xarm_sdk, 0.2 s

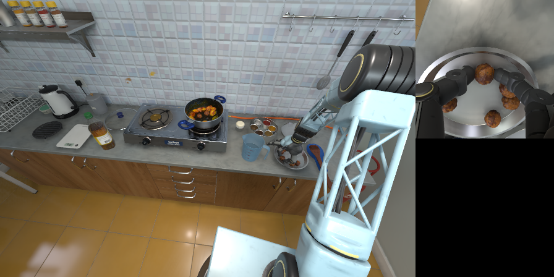R 706 -64 31, 7 5 -100, 78 62 9, 26, tips 0 -26 176, 30 116 164, 0 23 178, -30 116 163. Base. Head 16 48. Camera 16 225 845, 65 18 -74, 27 -96 0
arm.set_servo_cartesian([706.0, -63.8, 30.9, 174.8, 0.1, 128.4])
arm.set_gripper_position(143)
arm.move_thumb(0.0, -26.1, 175.8)
arm.move_index(30.3, 116.2, 163.7)
arm.move_middle(0.0, 23.0, 178.0)
arm.move_ring(-30.3, 116.4, 163.4)
base.move(0.0, 0.0, 0.0)
head.move(15.7, 47.7)

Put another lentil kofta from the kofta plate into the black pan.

arm.set_servo_cartesian([706.0, -63.8, 31.0, 174.8, 0.1, 128.4])
arm.set_gripper_position(62)
arm.move_thumb(0.0, -23.5, 175.2)
arm.move_index(30.3, 115.9, 164.0)
arm.move_middle(0.0, 18.8, 176.7)
arm.move_ring(-30.3, 116.6, 163.3)
